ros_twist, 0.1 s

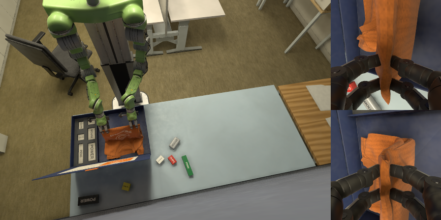R 499 -137 172, 46 0 -89, -89 -1 -46, 3, tips 19 -10 144, 18 9 144, -18 10 144, -18 -10 144. L 497 76 173, 46 0 -89, -89 -1 -46, 4, tips 17 10 144, 18 -10 144, -18 -9 144, -18 10 144. Base. Camera 987 193 1459, -41 10 -91, 18 98 2

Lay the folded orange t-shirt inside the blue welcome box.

right_twist: {linear: {x: -0.078, y: -0.004, z: -0.074}, angular: {x: -0.04, y: 0.16, z: -0.01}}
right_gripper: {position: 0.000}
right_thumb: {thumb_x: 0.000, thumb_y: 0.000, thumb_z: 0.000}
right_index: {index_x: 0.000, index_y: -0.013, index_z: -0.006}
right_middle: {middle_x: 0.000, middle_y: 0.000, middle_z: 0.000}
right_ring: {ring_x: 0.000, ring_y: 0.000, ring_z: 0.000}
left_twist: {linear: {x: -0.073, y: -0.001, z: -0.081}, angular: {x: 0.00, y: 0.10, z: -0.05}}
left_gripper: {position: 0.000}
left_thumb: {thumb_x: 0.000, thumb_y: 0.000, thumb_z: 0.000}
left_index: {index_x: 0.000, index_y: 0.000, index_z: 0.000}
left_middle: {middle_x: 0.000, middle_y: 0.000, middle_z: 0.000}
left_ring: {ring_x: 0.000, ring_y: 0.000, ring_z: 0.000}
cmd_vel: {linear: {x: 0.000, y: 0.000}, angular: {z: 0.00}}
